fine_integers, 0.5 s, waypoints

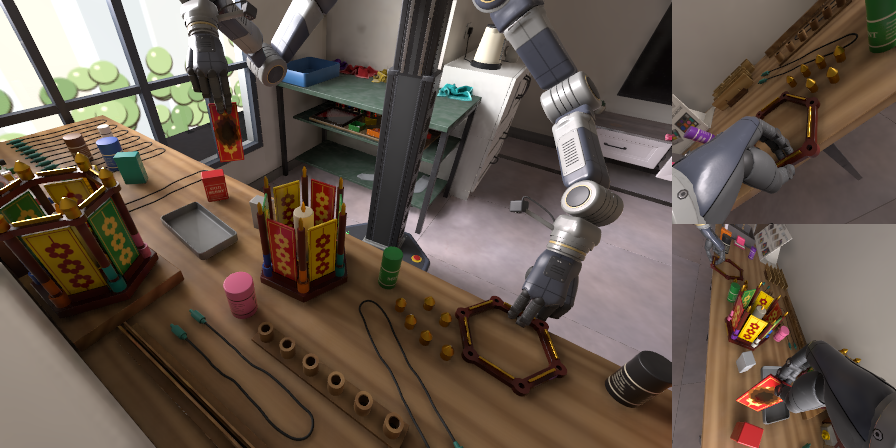R 528 -245 1053, 0 0 -100, 70 71 0, 0, tips 15 39 123, 23 50 125, 6 51 125, -10 43 56, -22 42 51. L 534 460 794, 2 0 -100, -99 15 -2, 11, tips 14 -33 124, 24 -59 125, 6 -59 125, -10 -40 59, -21 -40 53. Base. Camera 1035 295 1307, -69 -34 -64, -47 88 4
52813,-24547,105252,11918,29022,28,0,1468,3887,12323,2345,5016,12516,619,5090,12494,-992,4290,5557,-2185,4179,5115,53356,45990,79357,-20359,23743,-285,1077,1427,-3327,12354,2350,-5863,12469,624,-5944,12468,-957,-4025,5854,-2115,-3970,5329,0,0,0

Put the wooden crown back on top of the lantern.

52832,-24474,105208,11919,29024,17,0,2282,8795,8724,1356,1734,10222,325,2400,10461,-1003,4313,5517,-2124,4093,5189,53085,46073,79557,-19579,22851,-2259,0,1727,-5126,11716,2213,-5099,12165,568,-5034,12053,-1016,-4264,5588,-2105,-4054,5196,-80,-28,8
